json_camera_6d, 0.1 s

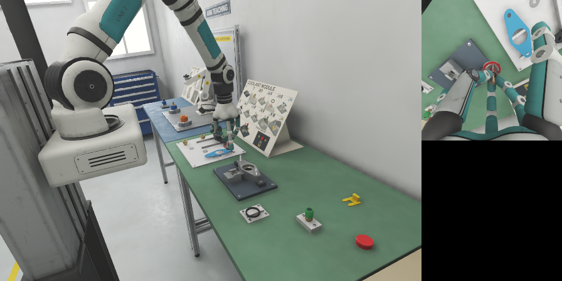R 70 -13 1005, 11 91 41, 93 -24 29, 8, tips 0 -11 147, 98 -32 140, 8 10 147, -7 9 147, -98 -31 141. Base. Camera 515, -11 -91 -40
{"arm": {"position": [0.070, -0.013, 1.005], "rotation": [-0.362, -0.345, 0.866, 0.926, -0.242, 0.290], "gripper": 0.008, "thumb": [0.000, -0.011, 0.147], "index": [0.098, -0.032, 0.140], "middle": [0.008, 0.010, 0.147], "ring": [-0.007, 0.009, 0.147], "little": [-0.098, -0.031, 0.141]}, "base": [0.000, 0.000, 0.000]}

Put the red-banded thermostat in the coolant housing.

{"arm": {"position": [0.099, -0.003, 0.950], "rotation": [-0.360, -0.338, 0.869, 0.926, -0.241, 0.290], "gripper": 0.000, "thumb": [0.000, -0.005, 0.144], "index": [0.095, -0.031, 0.142], "middle": [0.004, 0.006, 0.144], "ring": [-0.003, 0.006, 0.144], "little": [-0.095, -0.031, 0.142]}, "base": [0.000, 0.000, 0.000]}
